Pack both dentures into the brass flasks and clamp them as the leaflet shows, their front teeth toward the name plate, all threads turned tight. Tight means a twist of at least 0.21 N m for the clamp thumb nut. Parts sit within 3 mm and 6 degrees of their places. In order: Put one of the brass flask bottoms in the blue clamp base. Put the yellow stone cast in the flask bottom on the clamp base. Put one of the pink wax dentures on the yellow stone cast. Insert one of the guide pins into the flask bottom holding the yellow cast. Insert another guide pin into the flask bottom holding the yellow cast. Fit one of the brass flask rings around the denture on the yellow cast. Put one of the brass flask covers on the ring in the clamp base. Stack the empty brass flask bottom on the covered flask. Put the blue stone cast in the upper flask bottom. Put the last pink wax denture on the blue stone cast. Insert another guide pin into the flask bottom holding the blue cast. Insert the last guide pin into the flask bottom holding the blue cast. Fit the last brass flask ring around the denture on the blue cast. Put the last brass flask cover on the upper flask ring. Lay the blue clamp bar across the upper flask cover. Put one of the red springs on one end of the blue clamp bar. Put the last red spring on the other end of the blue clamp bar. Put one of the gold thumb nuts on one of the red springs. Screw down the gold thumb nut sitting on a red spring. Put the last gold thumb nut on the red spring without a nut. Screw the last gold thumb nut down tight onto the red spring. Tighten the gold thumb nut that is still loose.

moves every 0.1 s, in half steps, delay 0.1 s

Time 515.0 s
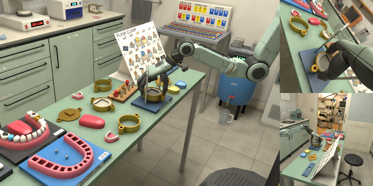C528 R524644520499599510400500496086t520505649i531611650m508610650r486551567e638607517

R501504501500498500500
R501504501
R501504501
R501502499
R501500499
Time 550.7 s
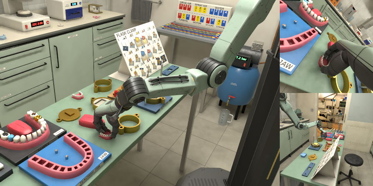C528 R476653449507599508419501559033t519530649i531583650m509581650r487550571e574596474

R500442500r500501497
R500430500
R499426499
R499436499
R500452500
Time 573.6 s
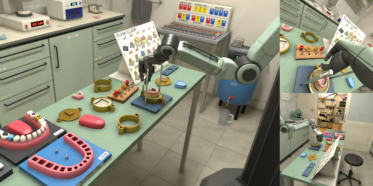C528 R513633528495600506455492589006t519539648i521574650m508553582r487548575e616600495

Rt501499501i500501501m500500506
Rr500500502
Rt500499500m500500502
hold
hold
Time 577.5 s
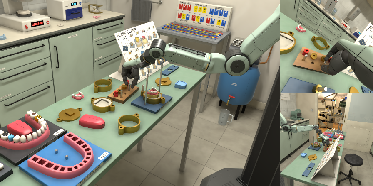C528 R495645539494600505425492566010t519535649i521577650m508553589r487548579e608595503

Rt500504500i500497500
Rt500504500i500497500
Rt500504500i500497500
Rt500504500i500497500
Rt500504500i500497500
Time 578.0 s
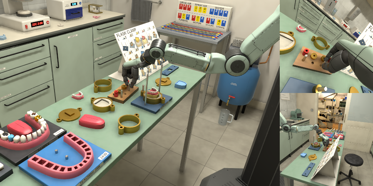C528 R495645539494600505425492566000t519543649i521572650m508553589r487548579e608595503

Rt500501500i500501500
Rt501505498i501495498m500500499r500501499
Rt501511496i502489496m500499496r500500497
Rt501514495i502486495r500500496
Rm500500496
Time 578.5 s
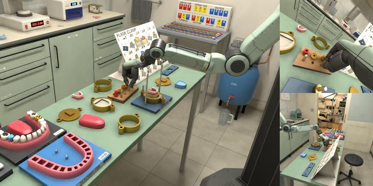C528 R495645539494600505425492566000t520546648i522570649m508552588r487549578e608595503

Rm500500496r500500497
Rt503513496m500500496r500500497
Rm500500496r500500497
Rm500500496r500501497
R500492500
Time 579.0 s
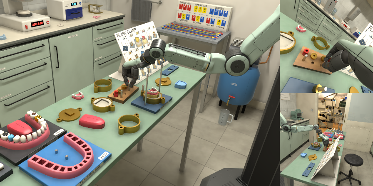C528 R495645539494600505425492566000t519546648i522570649m508552581r487548573e608595503

R500478500m500500497r500501497
R501464499500498500500
R504450496500496500500m500501498r500501498
R516436491500490500500
R529424482500482500500m500501499r500502499
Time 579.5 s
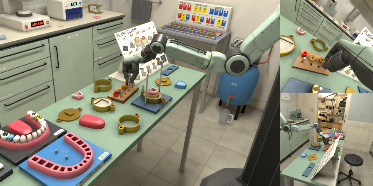C528 R495637539494600505424492565000t519546648i522570649m509553577r487550569e608595503

R543428473499474499500
R551446467499468499500
R556464466500464497500
R556474466500462497500
R554480465499464499500
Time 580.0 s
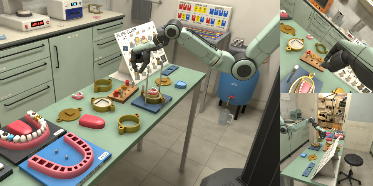C528 R507621532493600504410492544000t519546648i522570649m509554576r487552568e617600503

R554484465499464499500
R556490463499464499500
R556496466499464499500
R556508466499464499500
R554522465499464499500
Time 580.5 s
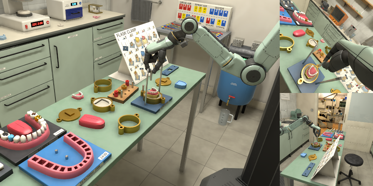C528 R522617522492600502401492511000t519546648i522570649m509554576r487552568e629605502

R553540466499464499500
R548560470499468499500
R535562476497476500500
R519550488497488500500
R507532496499496499500
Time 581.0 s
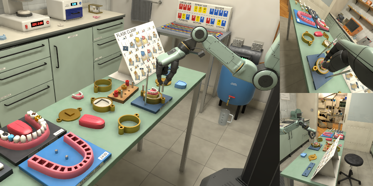C528 R535629513492600499402492481000t519546648i522570649m509554576r487552568e643609499

hold
R500502500
hold
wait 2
Rt504513495i502488496
hold
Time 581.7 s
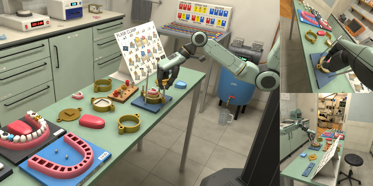C528 R536633513492600498403492479000t519546648i522570649m509554576r487552568e645609498

hold
R500502500
R499506499499500501500
R497508500
R499506501499500501500
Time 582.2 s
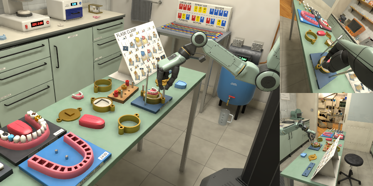C528 R536633513492600498403492479000t520546648i522570649m509554576r487552568e645609498

R500504500
R501504499
R500504500
R500504500
R500506500
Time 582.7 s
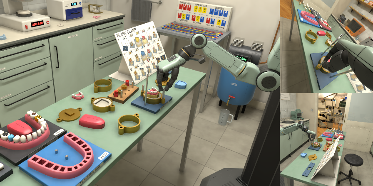C528 R536635513492600497403491479000t520546648i522570649m509554576r487552568e645609498

R500510500
R500510500
R500510500
R500510500
R500510500
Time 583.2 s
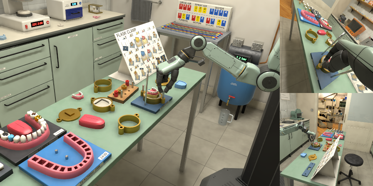C528 R536637513492600497403491479000t520546648i522570649m509554576r487552568e646609498

R501508499
R501506499
R500504500
hold
hold
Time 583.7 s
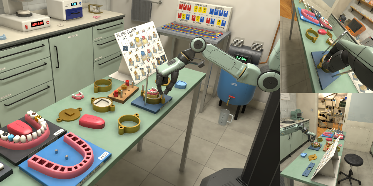C528 R536640513492600497403491479000t520547648i522570649m509554576r487552568e647609498

hold
Rt501506498i501494498
R500498500t500499500i500499500
Ri500501500
hold
Rt501500500i500501500
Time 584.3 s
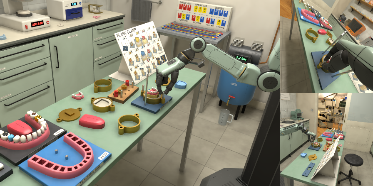C528 R536639513492600497403491479000t520544648i522570650m509554576r487552568e647609498

R501498499i500501500
R501484499t500498500i499502500
R500468500
R500450500t500497500m500500502r500499502
R500438500t500496500i500501500m500497505r500498506
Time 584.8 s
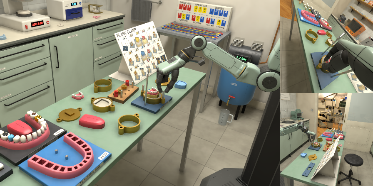C528 R536636513491600497403491479001t520543648i521573650m509554576r487552568e646609498

R500432500t500496500m500499508r500499506
R500430500m500500505r500499507
R500432500m499500503r500499506
R500436500i500501501m499500503
R500448500r500499502
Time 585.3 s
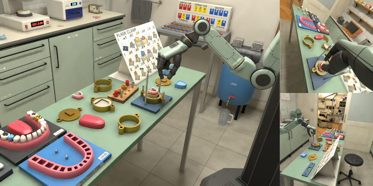C528 R536618513491600497403491479006t520538648i521574650m508552584r487549577e639608501

R500464500m500500503r500499501
R499482499t500499501m500500503
R500496500
Rm500501502
hold
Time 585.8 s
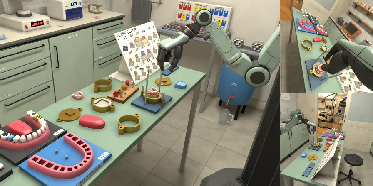C528 R536609513492600497403491479007t520537649i521575651m508552588r487548579e634606502

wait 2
Rt500499500i500502500m500500501
Rt499488502i500515502m499500513
Rt499471502i501530502m498517540
Rt500460500i504537500m498543554
Rt501463496i505530497m499568541
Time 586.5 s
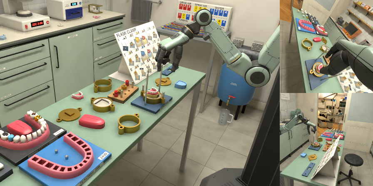C528 R536609513492600497403491479044t519517652i522599653m506560621r487548579e634606502

Ri508520496m502548517
Rm503528502
Rm502511500
Ri501501500
Rm500503500
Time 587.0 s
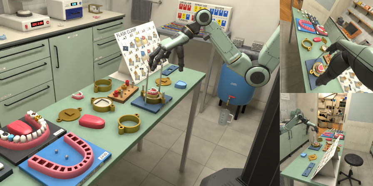C528 R536609513492600497403491479115t520487647i530625649m508624650r487548579e634606502

hold
hold
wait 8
R493482498t500502501i500497501m500497500
R482464498501498499500
R458454495t500502501
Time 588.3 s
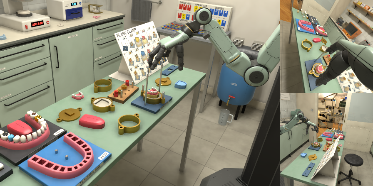C528 R535606513491600497403491479115t520488648i531624650m508624650r487548579e633606503

R434454492503496497500
R413466484504494499500
R402482472504494499500
R405494456507494499500
R411502443507494499500
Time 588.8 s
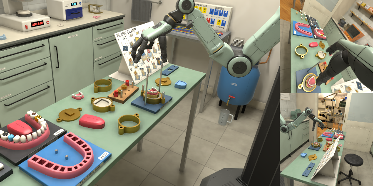C528 R514598508494600500404495474114t520489648i530623650m508623650r487548579e612597505

R426516429507494499500
R442534423507494502500
R460556423505494503500
R477574426504494502500
R490584431503496500500
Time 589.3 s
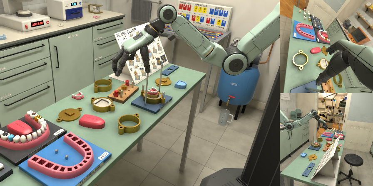C528 R498605491496600506405498469114t520490648i530623650m508623650r487548579e602591496

R495586435503496500500
R501588435504496502500
R505590437504496502500
R507590448
R506586462
